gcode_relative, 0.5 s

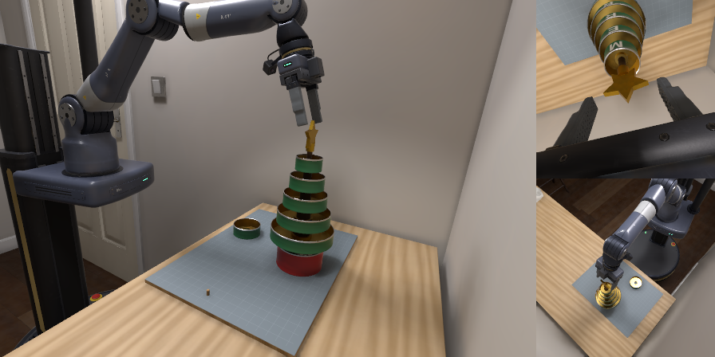R 726 -88 1138, 30 -8 -95, 27 96 0, 77. Camera 780 -694 1177, -21 94 -28, 97 24 6

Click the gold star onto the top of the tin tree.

G91 G1 X-54.5 Y-54.5 Z48.8
